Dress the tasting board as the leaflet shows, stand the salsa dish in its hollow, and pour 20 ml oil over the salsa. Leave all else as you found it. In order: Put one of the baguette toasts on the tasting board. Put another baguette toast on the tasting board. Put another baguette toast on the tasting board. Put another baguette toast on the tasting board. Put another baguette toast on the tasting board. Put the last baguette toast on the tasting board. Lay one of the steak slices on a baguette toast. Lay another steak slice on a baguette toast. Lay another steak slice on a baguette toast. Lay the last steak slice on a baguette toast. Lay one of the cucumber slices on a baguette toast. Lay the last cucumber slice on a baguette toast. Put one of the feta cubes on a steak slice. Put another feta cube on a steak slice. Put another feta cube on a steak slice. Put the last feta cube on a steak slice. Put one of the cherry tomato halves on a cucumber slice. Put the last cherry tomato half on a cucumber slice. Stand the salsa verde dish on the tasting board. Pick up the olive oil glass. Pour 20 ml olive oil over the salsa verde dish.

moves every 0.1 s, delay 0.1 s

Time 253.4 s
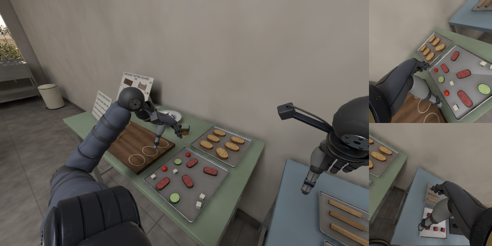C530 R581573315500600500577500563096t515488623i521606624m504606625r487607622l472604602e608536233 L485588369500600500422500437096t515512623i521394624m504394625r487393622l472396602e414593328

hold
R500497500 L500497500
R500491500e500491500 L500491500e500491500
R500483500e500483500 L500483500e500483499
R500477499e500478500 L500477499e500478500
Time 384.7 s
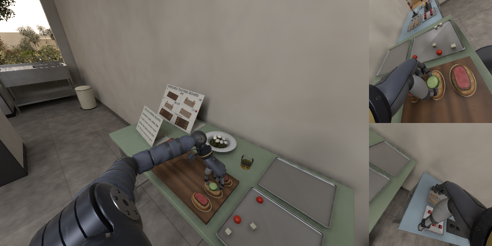C530 R630576252500600500577500563096t515488623i521606624m504606625r487607622l472604602e617551159 L534641359493599488413500550024t515480624i515427625m507455563r491459557l478458552e448602345

Lt500505500i500494500m500501505r500501502l500500502
Lm500502507r500501506l501502505
Lm500502507l500501503
L500498499m500500506r500501504l501503504
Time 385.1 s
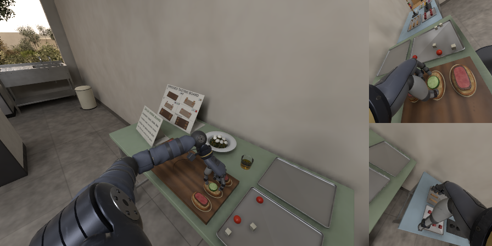C530 R630576252500600500577500563096t515488623i521606624m504606625r487607622l472604602e617551159 L534641359493599488413500550030t515484624i515422625m507457568r491460559l478459554e448602345

L503489495500498500500l500501503
L508481490500494500500r500500502
L517482479500484500500
L525488468500475500500t501495500i500504500m499500501r499499502l500500502
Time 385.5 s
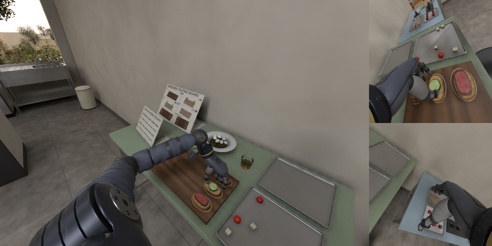C530 R630576252500600500577500563096t515488623i521606624m504606625r487607622l472604602e617551159 L535637356494599487411500546031t515485624i515421625m507457573r491460564l479461558e447601345

L526495464500471500500i500505500
L525499466500469500500t500495500m500500501
L525502467500469500500t500496500i500505500
L525505468500469500500t500496500i500505500e519527485
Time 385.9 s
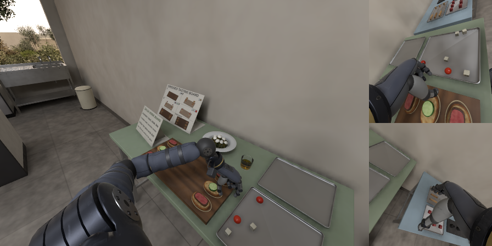C530 R630576252500600500577500563096t515488623i521606624m504606625r487607622l472604602e617551159 L548634340499599486400499500024t515480624i515425625m506457574r490459566l478461560e448607342

L525508468500469500500t500501500i500501500e527534479
L524511468500470500500t500495499i500505499m500500499r500500499l501500499
L521513472500476500500t500498500i500501500m499500500r500500501l501500500
L516513479501483500500t500496499i500504499m500500499r501500500l500500499
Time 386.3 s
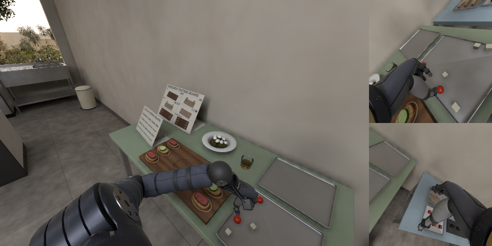C530 R630576252500600500577500563096t515488623i521606624m504606625r487607622l472604602e617551159 L558638328505599487408499461021t515478624i516429625m506457574r490459566l478461560e458618335

L508508489501491500500t500494499i500507499m500500497r500500497l500500498
L502503497t500501500i499500500m500500501r500501500l500499500
Lm500500501r500500501l500500501
L500500501500500500500
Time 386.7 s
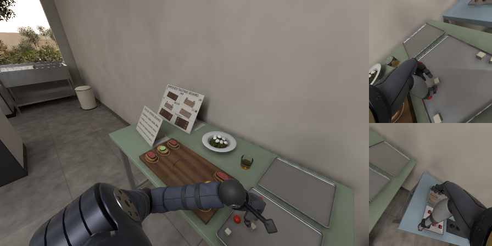C530 R630576252500600500577500563096t515488623i521606624m504606625r487607622l472604602e617551159 L562641322507599488415500447012t515473623i515434625m506457572r490460564l479461558e464624329

L501501500
L505507499i500499500
L508513498
L506516498
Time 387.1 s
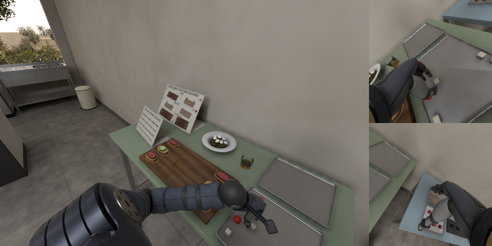C530 R630576252500600500577500563096t515488623i521606624m504606625r487607622l472604602e617551159 L564643322507599488415500447018t515477624i515430625m506457574r490460566l478461560e465625327

L503517499t500496500i500504500
L501512500
Lt500496500i500504500
L499501500t500497500i500504500
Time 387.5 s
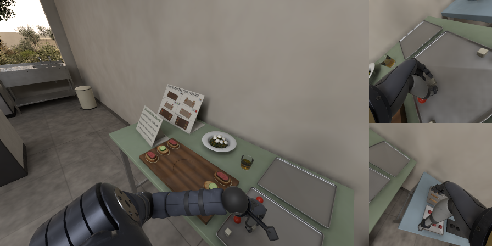C530 R630576252500600500577500563096t515488623i521606624m504606625r487607622l472604602e617551159 L565649321507599488415500447014t515474624i515433625m506457574r490460566l478461560e465626326

Lt500497500i500504500
Lt499497500i500504500
Lt499497500i500505500
Lt500497500i501505500
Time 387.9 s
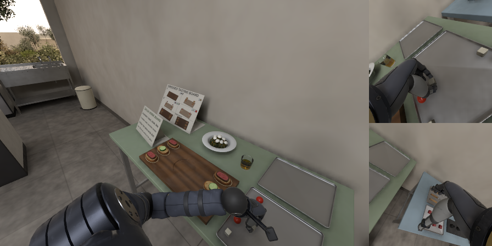C530 R630576252500600500577500563096t515488623i521606624m504606625r487607622l472604602e617551159 L565649321507599488415500447008t515470624i515438625m506457574r490460566l478461560e464626326

Lt500499500i500503500
Lt501497499i501504499r500500499l501500499
Lt501492498i501507497m500500497r500500497l501500497
hold
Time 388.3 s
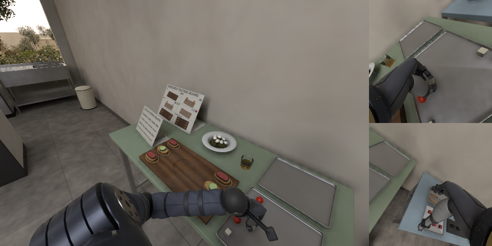C530 R630576252500600500577500563096t515488623i521606624m504606625r487607622l472604602e617551159 L565649321507599488415500447006t515470624i516440626m506457574r490460566l479461560e464626326

Lt501491498i501507498m500500497r500500497l501500497
Lm500500497r500500497l501500497
Lm500500497
L500497500t500493498m500500497r500500497l500500498
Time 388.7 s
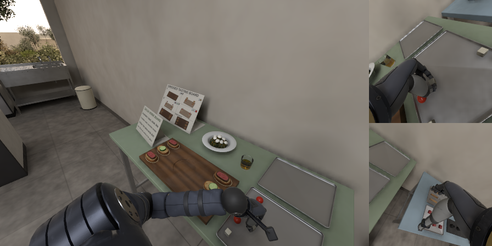C530 R630576252500600500577500563096t515488623i521606624m504606625r487607622l472604602e617551159 L565649321507599488415500447005t515468624i516440625m506457570r490460562l479461556e464626326

L500487500
L499476503m500500497r499499497l500499498
L495468516500498500500
L489465532500495500500
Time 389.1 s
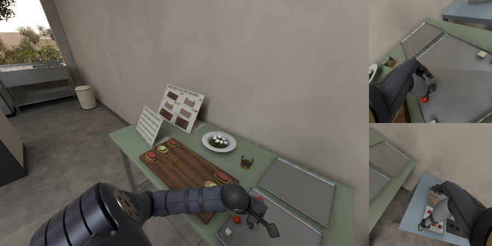C530 R630576252500600500577500563096t515488623i521606624m504606625r487607622l472604602e617551159 L565644322507599488415500447004t515468624i516440625m507456567r490460559l479461554e466625327

L484473545500494500500m500499498r500499499l500499499
L482485553500494500500
L481494557500494500500
L481498557500493500500m500500499r500499499l500499499
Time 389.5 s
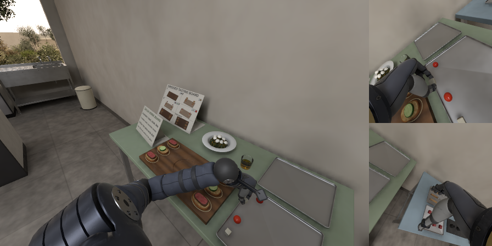C530 R630576252500600500577500563096t515488623i521606624m504606625r487607622l472604602e617551159 L559632340508599489420500440005t515468624i516440625m507455564r490459557l479459552e461618335

L481500556500493500500
L482500553500494500500
L485500543500496500500
L490500530500497500500
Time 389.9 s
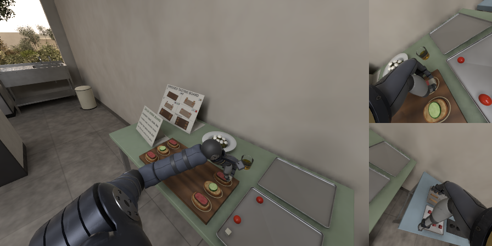C530 R630576252500600500577500563096t515488623i521606624m504606625r487607622l472604602e617551159 L550632365509599489426500432005t515468624i516440625m507455564r490458556l478458551e453612339

L495499516
hold
L500500500501500500500
hold
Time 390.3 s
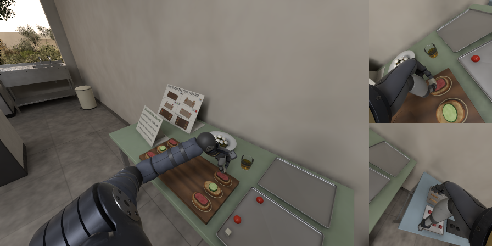C530 R630576252500600500577500563096t515488623i521606624m504606625r487607622l472604602e617551159 L547631373510599490428500430005t515468624i516440625m507455564r490458556l478458551e451610341

L500502499
L500508500
L500515500
L500517500t502493499
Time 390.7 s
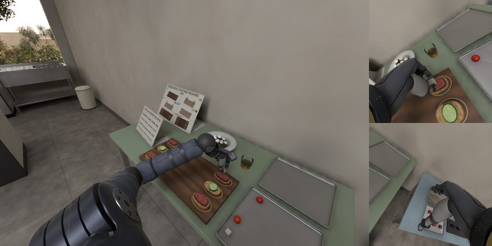C530 R630576252500600500577500563096t515488623i521606624m504606625r487607622l472604602e617551159 L548634373510599490428500430005t515468624i516440625m507455564r490458556l478458551e451611340

L500514500t501495499i500506498
L500507500t500498500i500502500
L500501500t499501500i500499500
Lt499502500i500498500
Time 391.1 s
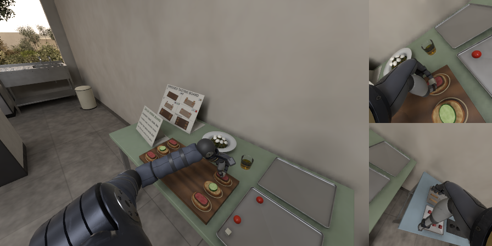C530 R630576252500600500577500563096t515488623i521606624m504606625r487607622l472604602e617551159 L548639373510599490428500430006t515469624i515440626m507455564r490458556l478458551e451612338

Lt500503499i500497499
Lt500504500i500496500
Lt500504500i499494500m500500502r500502503l501502502
Lm500501507r500502506l500501503
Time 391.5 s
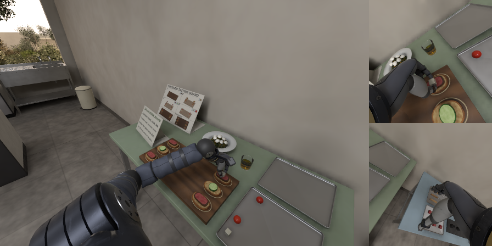C530 R630576252500600500577500563096t515488623i521606624m504606625r487607622l472604602e617551159 L548639373510599490428500430012t515472624i516436625m507455564r490458557l478458551e451612338

L500498499l501502506
L499490496m500500503
L498482489499501500500m500500502r500500502l500500503
L494483472497504498500m500500502r500500502l500500502
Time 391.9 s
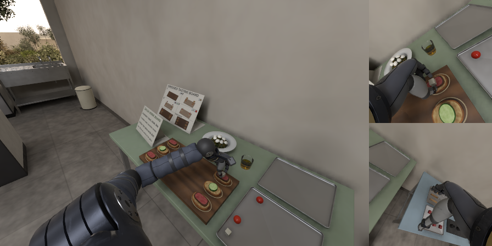C530 R630576252500600500577500563096t515488623i521606624m504606625r487607622l472604602e617551159 L547636372510599490428500431015t514474624i515432625m507456569r490460563l479461557e450611339

L492488455496507497500t500502500i500499500r500500502l500500502
L489494446495509497500m499500502r500500502
L489499444493511496500m499500502r500500502
L490504444493511495500m500500502
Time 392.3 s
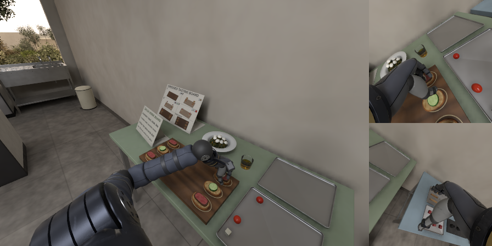C530 R630576252500600500577500563096t515488623i521606624m504606625r487607622l472604602e617551159 L544631352513598483421499439017t514476624i515431625m506457572r490460565l479461559e441611335

L490508445493511496500t501500500m500500502
L490514447493511496500
L491519452494510496500
L493519463495507497500
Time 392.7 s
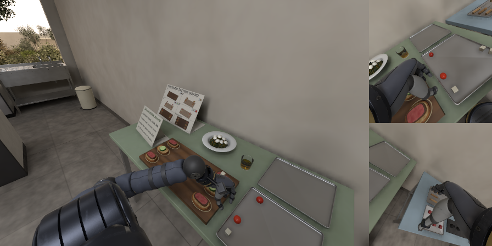C530 R630576252500600500577500563096t515488623i521606624m504606625r487607622l472604602e617551159 L540635330515595472413500451017t515476624i515430626m506457574r490460566l479461559e434613329

L495515475496504498500
L498509487
hold
hold
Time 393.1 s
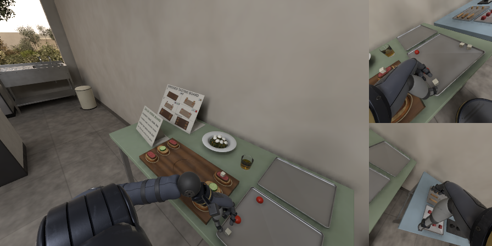C530 R630576252500600500577500563096t515488623i521606624m504606625r487607622l472604602e617551159 L538641318516593466409500458017t515476624i515430626m506457574r490460566l479461559e429615323

hold
hold
L505506499
L509513497
L507517498
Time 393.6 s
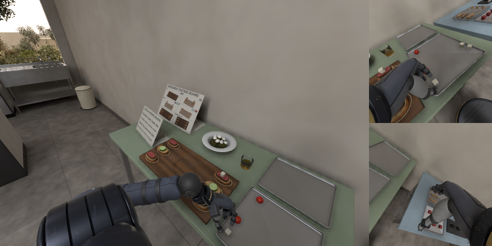C530 R630576252500600500577500563096t515488623i521606624m504606625r487607622l472604602e617551159 L539643318516593466409500458017t515476624i515430626m506457574r490460566l479461559e431617322

L503517499t500496500i500505500
L500511500t500495500i500506500
L500504500i500506500
Lt500496500i501506500
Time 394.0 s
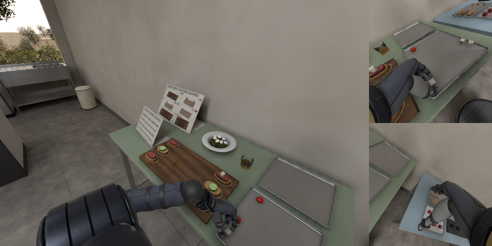C530 R630576252500600500577500563096t515488623i521606624m504606625r487607622l472604602e617551159 L541649318516593466409500458011t515472624i515435626m506457574r490460566l479461559e431619320

L500500500t500496500i501506500
Li501506500
Lt500499500i500503499
L500498500t500495499i500506498m500500499r500500499l500500499
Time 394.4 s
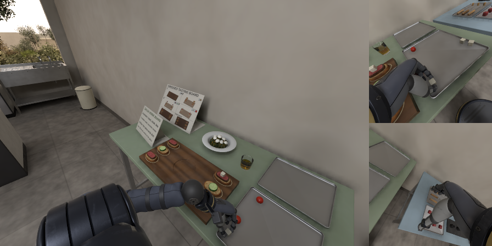C530 R630576252500600500577500563096t515488623i521606624m504606625r487607622l472604602e617551159 L541649318516593466409500458007t515470625i516439626m506457574r490460566l479461559e431619320

L500490500t501492498i501508497m500500497r500500497l500500497
L498479502i501507498l501500497
L492469510t501491498i501508498m500500497r500500497
L484465519500498500500m500500497r500500497l501499498
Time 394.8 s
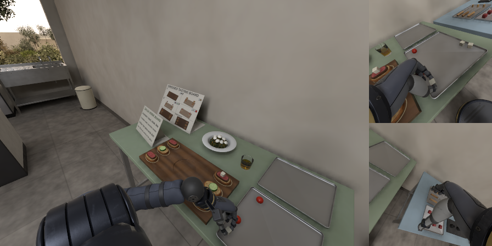C530 R630576252500600500577500563096t515488623i521606624m504606625r487607622l472604602e617551159 L540644318516593466409500458006t515469624i516441625m506457572r490460564l479460557e432617322

L475473530500497501500m500500497l500500498
L469484537500497501500m500500497r500500497l500500498
L468491540500497500500m500500497r500500497l500500498e469470498
L469496539500498500500e474481490
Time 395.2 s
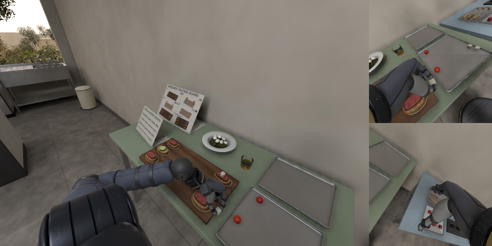C530 R630576252500600500577500563096t515488623i521606624m504606625r487607622l472604602e617551159 L529632332517593467411500454005t515469624i516441626m506456568r490460560l479460554e418601327

L475499531500498500500m500500497r500499498l500499498e483490490
L483500521
L491500511
Lm500499498r499499499l500499499
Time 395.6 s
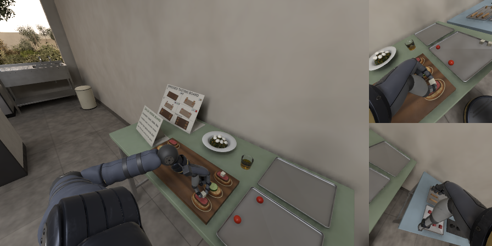C530 R630576252500600500577500563096t515488623i521606624m504606625r487607622l472604602e617551159 L520631344518593468413500451005t515469624i516441626m506456565r491459558l479459552e414598324

hold
hold
L500508501500494500500r500498499
L500515502500489500500
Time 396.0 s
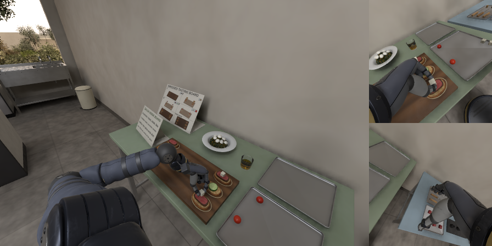C530 R630576252500600500577500563096t515488623i521606624m504606625r487607622l472604602e617551159 L519632345518593468413500451006t515469624i516441626m506455563r490459557l478458551e413598324

L500517500500491500500
L500515500500494500500t501494498i501506498
Lt500498499i500502499
Lt500501500i500499500r500501500
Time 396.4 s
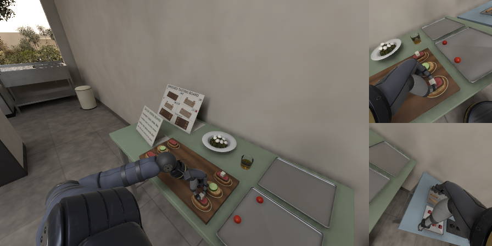C530 R630576252500600500577500563096t515488623i521606624m504606625r487607622l472604602e617551159 L519638345522593470420500440006t515469624i516441626m506455563r490457556l478458551e413602319

Lt500502500i500498500
Lt500503500i499497500
Lt500504500i499496500
Lt500505500i499493500m500500502r500501504l501502502
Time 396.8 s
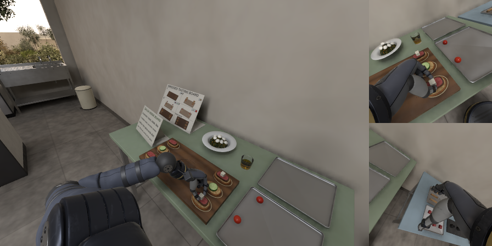C530 R630576252500600500577500563096t515488623i521606624m504606625r487607622l472604602e617551159 L519638345522593470420500440011t515473624i515437626m506455563r490458556l478458551e413603319

Lt500503500i500494500m500501507l501503503
Lt500501500m500500505r500501507l500502505
L500498499i500499500m500500503
L504490496m500500502r500500504l500501503
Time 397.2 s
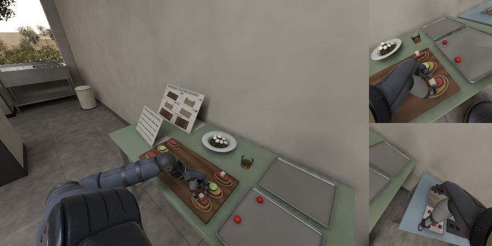C530 R630576252500600500577500563096t515488623i521606624m504606625r487607622l472604602e617551159 L519638345522593470420500440017t515475624i515431626m507456569r490459563l478461556e413603319

L511483491501500501500l500500502
L525483479503502502500m500500502r500500502l501500502
L539488468504503502500m500500502e534511526
L545493463506503503500m500500502l500500502e550526522
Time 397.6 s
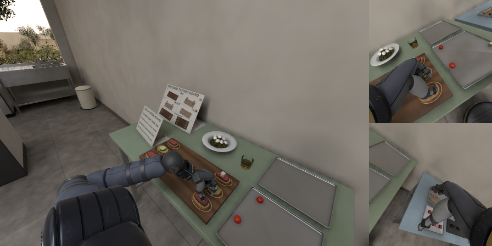C530 R630576252500600500577500563096t515488623i521606624m504606625r487607622l472604602e617551159 L529632337519594473418500442016t515475624i515431626m507456571r490459566l479461558e422604327

L547496461506504504500m500500502l500500501e563536514
L548498459507505504500m500500502
L548499459508505504500
L547500459507505504500m499500502
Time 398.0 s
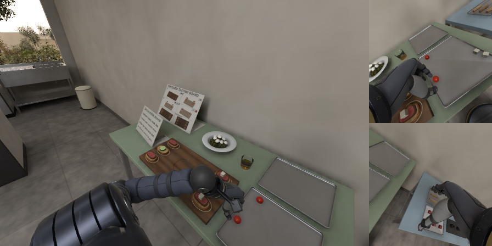C530 R630576252500600500577500563096t515488623i521606624m504606625r487607622l472604602e617551159 L547631322512597481415501447016t515475624i515431626m507456573r490459566l479461559e444617331

L547502459507505504500
L547506460507505504500m500500501
L546509460507505504500
L544513461507505503500
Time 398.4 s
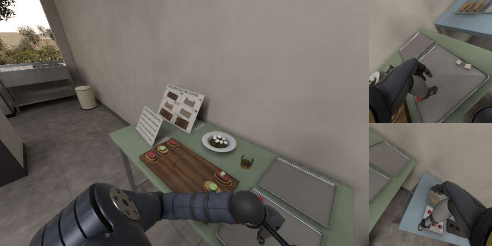C530 R630576252500600500577500563096t515488623i521606624m504606625r487607622l472604602e617551159 L570634302504600493411500454016t515475624i515431626m506457574r490459566l479461559e483626324

L541516464506504503500
L532516472504503502500
L522514481502502501500
L510509491501501500500
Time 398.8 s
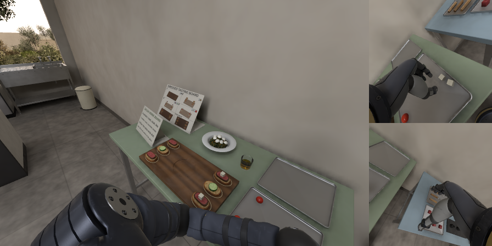C530 R630577252500600500577500563096t515488623i521606624m504606625r487607622l472604602e617551159 L584640291500600500409500458016t515475624i515431626m507457574r490459566l479461559e496627317

L502502498
hold
hold
L503503498500505500500
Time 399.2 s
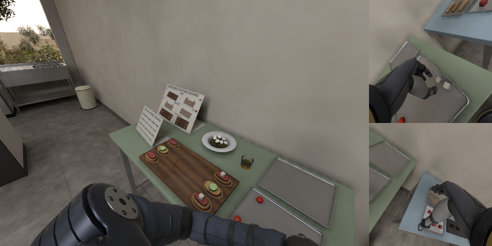C530 R630576252500600500577500563096t515488623i521606624m504606625r487607622l472604602e617551159 L586641289500600500409500459016t515475624i515431626m507457574r490459566l479461559e499627314

L506505497500510500500
L507507497500513500500
L506509497499514500500
L503514498499509500500
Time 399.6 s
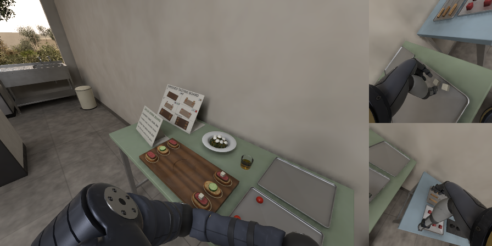C530 R630576252500600500577500563096t515488623i521606624m504606625r487607622l472604602e617551159 L588644288499600500403499476016t515475624i515431626m507457574r490459566l479461559e498626317

L501516499t500496500i500506500
L500511499t500495500
L500504500t500495500i500507500
L500501500t500495500i501507500
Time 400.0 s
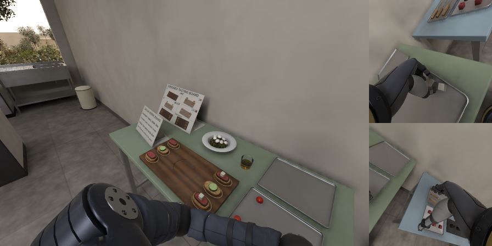C530 R630576252500600500577500563096t515488623i521606624m504606625r487607622l472604602e617551159 L589649287500600500402500478010t515472624i515436626m507457574r490459566l479461559e497627317

Lt500496500i501507500
Lt501498499i501504498
Lt501493498i501508497m500500497r500500498l500499498
L500498500t501492497r500500497l501500497
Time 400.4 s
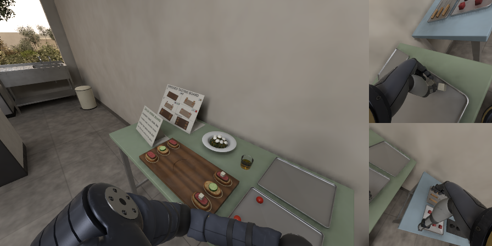C530 R630576252500600500577500563096t515488623i521606624m504606625r487607622l472604602e617551159 L589649288500600500402500478008t515471625i516440626m507456574r490459566l479461559e497627317

L500487500t501490498i501507498m500500497l501500497e505495505
L498473502t501491498m500500497r500500497l501499498
L489461511t501492498i501508498m500500497r500500497l500500498
L478457520m500500497l500500498
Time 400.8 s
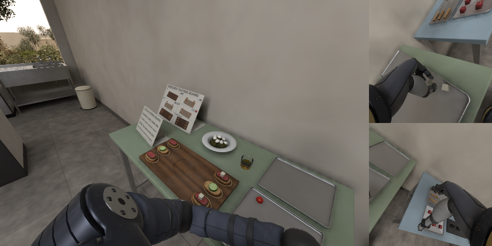C530 R630577252500600500577500563096t515488623i521606624m504606625r487607622l472604602e617551159 L588641288500600500402500478006t515469624i516440625m507456570r490459562l479460556e498625318

L466466530500501500500m500500497r500500497l500500498
L457479538
L453491543m500500497r500499497l500499498
L452497543500501501500
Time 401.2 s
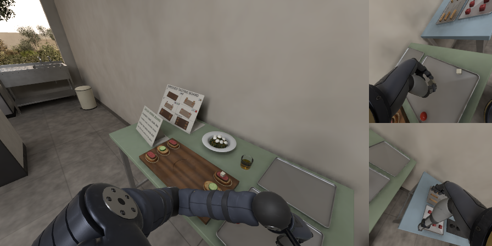C530 R630577252500600500577500563096t515488623i521606624m504606625r487607622l472604602e617551159 L570628305500600500402500479006t515469624i516440626m507456567r490459559l479460553e483621331

L453499543m500500497
L453500543500501500500m500499498r499499499l500499499
L453501543t502493498i501506498
L453501543500501501500t502496499i501504499m500500501r500499500l500499500
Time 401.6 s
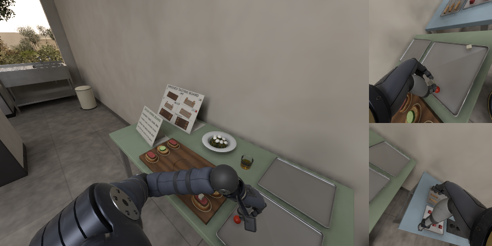C530 R630577252500600500577500563096t515488623i521606624m504606625r487607622l472604602e617551159 L549628324501600500402501480006t515469624i516440626m507455564r490458557l478459552e453612339

L452501543m500501502r500500502l501500502
L454500541t501496499m500501503l501501502
L463500533500501500500r500501502e449442503
L472500525e465448501
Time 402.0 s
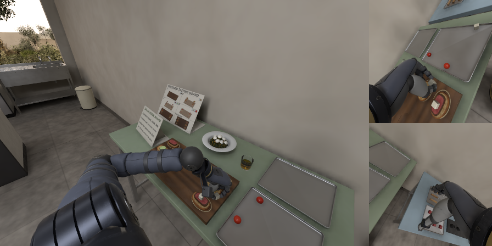C530 R630576252500600500577500563096t515488623i521606624m504606625r487607622l472604602e617551159 L530628341500600500402500482007t516470624i516440626m507456567r490458559l479459554e426589341

L477500522e474464496
L476500523e479494485
L469500528e479523472
L462500534500501501500e480529468
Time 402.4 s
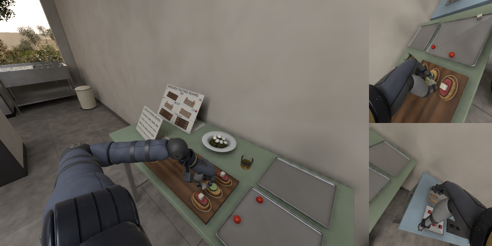C530 R630577252500600500577500563096t515488623i521606624m504606625r487607622l472604602e617551159 L518628352500600499402500482007t516470624i516440626m507456567r490459560l479460554e415585335

L456501538t500495499i500505498m500500501l500500501e484521471
L454501541t500494499i500506498
L453501543t501493499i501507498m500500499l500499500
L453500543500501501500t501491498i501508498r500499499l500499499
